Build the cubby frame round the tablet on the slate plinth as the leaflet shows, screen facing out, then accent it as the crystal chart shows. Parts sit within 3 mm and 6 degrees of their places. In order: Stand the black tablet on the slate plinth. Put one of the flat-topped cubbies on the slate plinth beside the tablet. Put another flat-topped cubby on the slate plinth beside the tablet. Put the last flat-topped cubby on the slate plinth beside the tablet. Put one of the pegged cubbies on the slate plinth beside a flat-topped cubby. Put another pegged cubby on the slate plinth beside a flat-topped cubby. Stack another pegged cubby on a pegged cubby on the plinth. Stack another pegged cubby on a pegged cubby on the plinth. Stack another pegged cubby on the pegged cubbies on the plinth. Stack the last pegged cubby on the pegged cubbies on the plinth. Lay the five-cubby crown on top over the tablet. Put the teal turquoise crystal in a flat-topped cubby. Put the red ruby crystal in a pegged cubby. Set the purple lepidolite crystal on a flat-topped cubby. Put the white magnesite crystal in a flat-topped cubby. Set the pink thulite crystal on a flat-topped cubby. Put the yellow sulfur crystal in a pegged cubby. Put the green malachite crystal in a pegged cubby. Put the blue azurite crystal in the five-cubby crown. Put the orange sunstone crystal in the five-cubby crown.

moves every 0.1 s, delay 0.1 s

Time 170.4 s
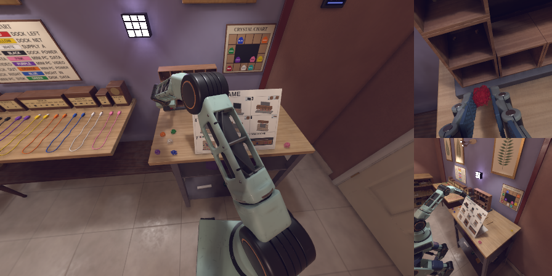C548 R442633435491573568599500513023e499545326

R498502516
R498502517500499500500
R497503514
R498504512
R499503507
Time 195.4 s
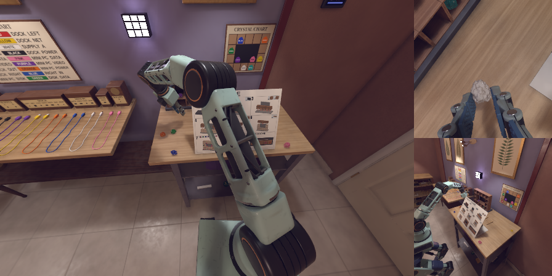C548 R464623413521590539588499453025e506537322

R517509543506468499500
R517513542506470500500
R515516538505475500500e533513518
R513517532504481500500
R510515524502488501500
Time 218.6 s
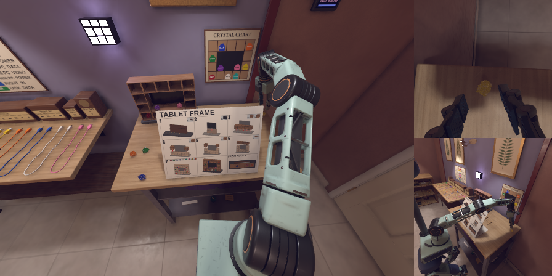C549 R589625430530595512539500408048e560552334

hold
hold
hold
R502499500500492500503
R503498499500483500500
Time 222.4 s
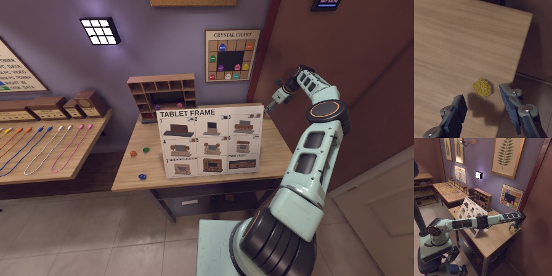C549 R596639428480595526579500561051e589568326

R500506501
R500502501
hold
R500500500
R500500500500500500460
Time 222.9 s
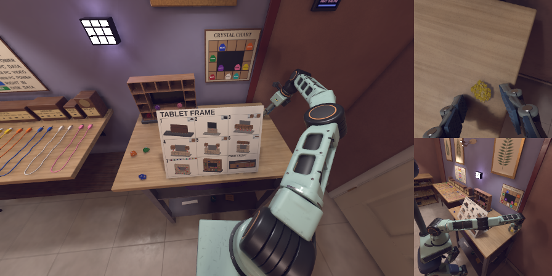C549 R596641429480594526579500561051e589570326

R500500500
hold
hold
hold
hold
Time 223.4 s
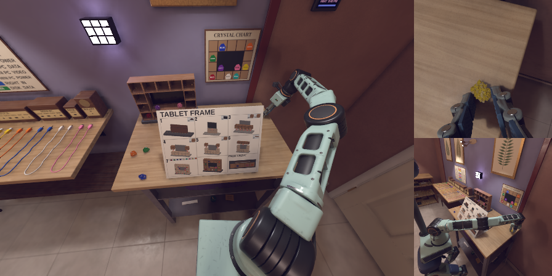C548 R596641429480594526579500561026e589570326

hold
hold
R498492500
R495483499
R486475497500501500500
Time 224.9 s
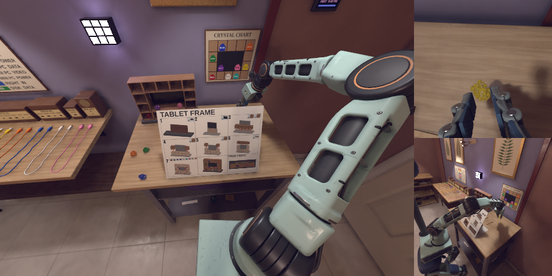C549 R544619416482589542592499540025e578528306

R442493486504508502500e464474492
R443495488504508502500
R442495489505508502500
R443497491505508501500
R442498493505508501500
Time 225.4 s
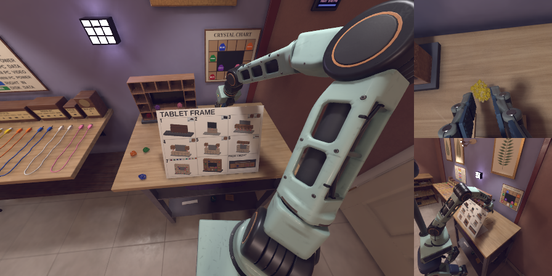C548 R513616409486584552597499526025e554515302

R441499496504508501500
R443501498504507501500e455498505
R447502502503506501500
R455505504502504501500
R467504505502502501500
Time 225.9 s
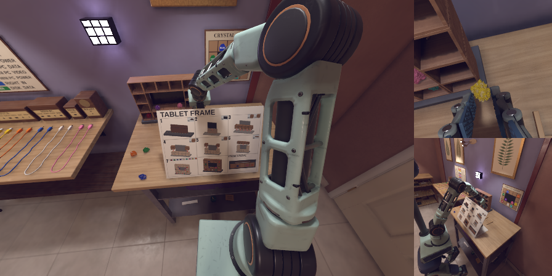C549 R484618409492581559599500514025e531515306

R480503504
R490501502
hold
hold
hold
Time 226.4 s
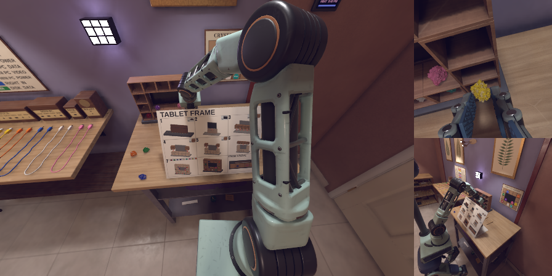C548 R478618410492580560599500514025e527516307

R499500508
R498501516
R498503518
R498504516
R498503512
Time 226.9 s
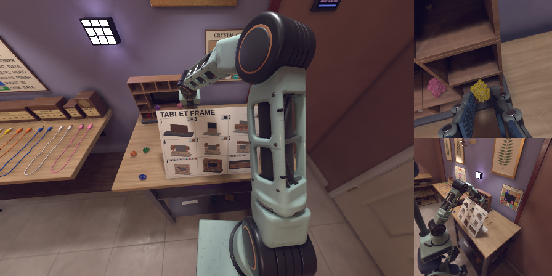C548 R477619417492580559599500514025e527521313

R499503507500500500510
R500502503500501500505
hold
hold
hold
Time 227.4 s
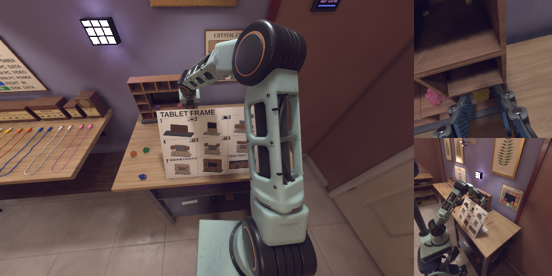C548 R477620419492580559599500513034e527522314

R500500500500500500495
hold
hold
R500500499
R501499493
R502498487499499500500
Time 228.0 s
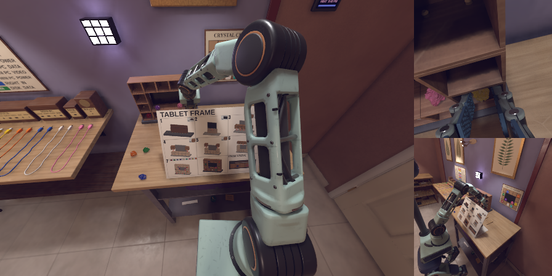C549 R477620418492580559599500513029e527521313

R503498485498499500500
R504500488497500500500
R502501494
R500501498
hold
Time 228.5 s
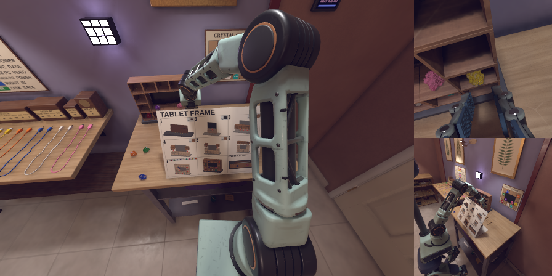C549 R478620413492582557599500513029e528519311

R500500500500500500485
hold
hold
hold
R500500502
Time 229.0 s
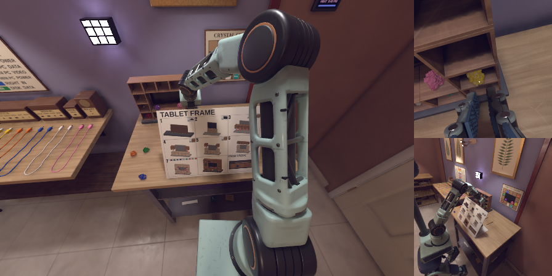C548 R478620413492582557599500514014e528519311

R499500506
R499501510
R499501512
R499500511
R498500509
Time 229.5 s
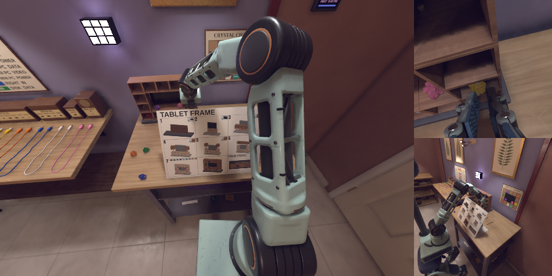C549 R478620417492582557599500513014e528521314

R499500506
hold
hold
hold
R500501503
R499501505
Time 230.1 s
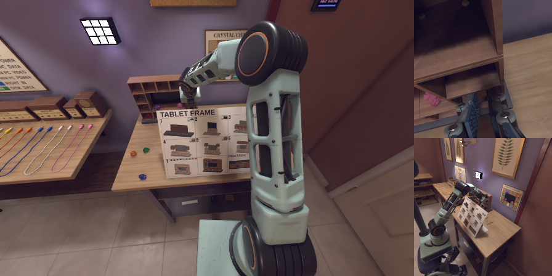C548 R477620419492582557599500513014e528523316

R499500505
R499500505
hold
R500500499
R501497489
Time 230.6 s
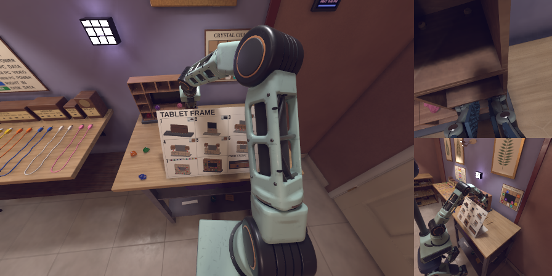C549 R477620422492582557599500513014e528524317

R501493479500500500504e505488486
R502485475e507484481
R503478477499500499523
R502470482
R502466487500500500524
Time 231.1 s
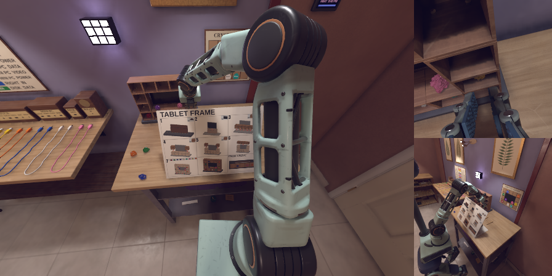C548 R478612411492582557599500514029e531515306

R501471491
R500478494
R500488498
hold
hold
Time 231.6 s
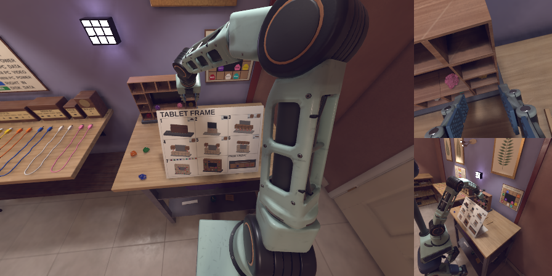C548 R478601407492582557599500514048e532512301

hold
hold
R491493492499502500500
R480487482498505500500
R470485473497508500500
R465488468497511500500
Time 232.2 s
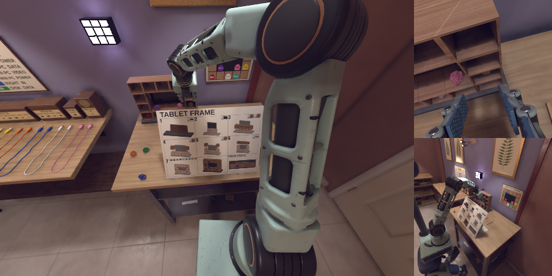C548 R473597402495583556600500509048e528511298

R461493465496514500500
R458498463495515500500
R457505462495516500500
R458510462495516500500
R459514463496516501500
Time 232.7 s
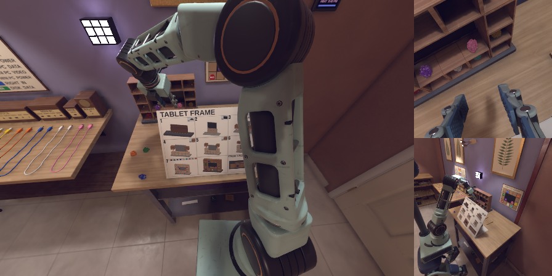C549 R451596382509587548598500481048e512514299

R460518464496516501500e467519510
R462523465495515502500
R463527467495515502500
R465531468496515502500
R467535470497514502500
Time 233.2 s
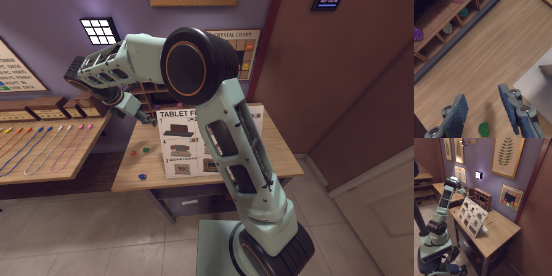C549 R432606365519591538590500456048e497523303

R473535475497511502500
R478532481498508502500
R485524487499505501500
R491516491
R496507497500500501500
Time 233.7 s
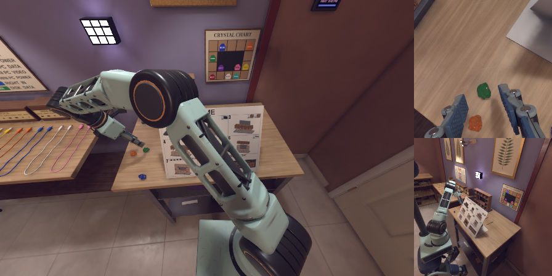C548 R418624352524592530579499439048e482536304

hold
hold
R500500500
R500501500
R501507501
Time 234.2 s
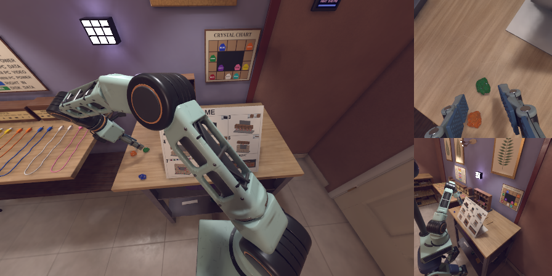C548 R417625351523593530579500439048e481536304

R502514503
R502520504
R503522504
R503523504e499509508
R503522504
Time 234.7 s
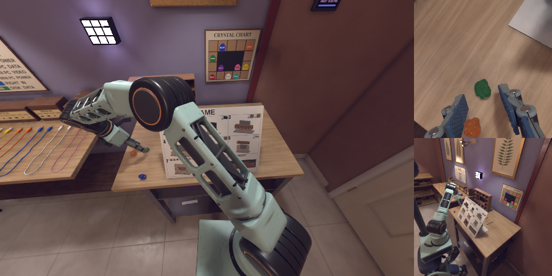C548 R419635353523593530579500439048e481539306

R502518504
R502512503
R502507502
R501504502
hold
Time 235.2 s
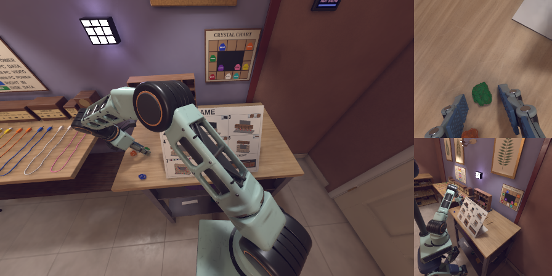C548 R419641355523593530579500439048e480541308

hold
R500500500500500500462
R500501500
hold
hold
hold
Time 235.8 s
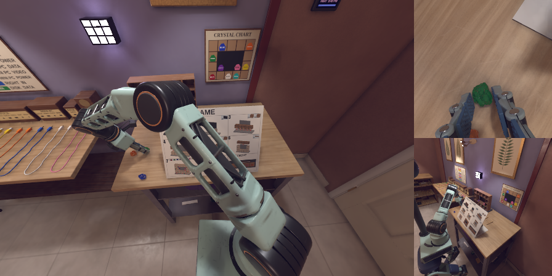C548 R419641355523593530579500439025e480541308

hold
hold
hold
R500491501
R500480503501499500500
R499467508502495499500
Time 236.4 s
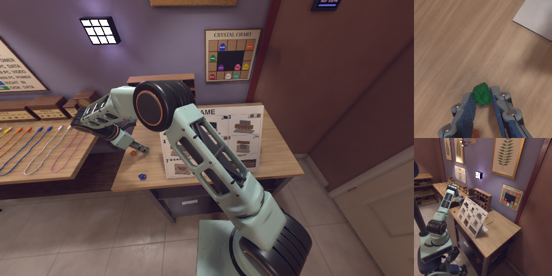C549 R420637355523593530580500440025e481540307

R498461514504490497500
R496456523506484496500
R495454531509480496500
R494456539511477496500e512487499
R493461544512475496500
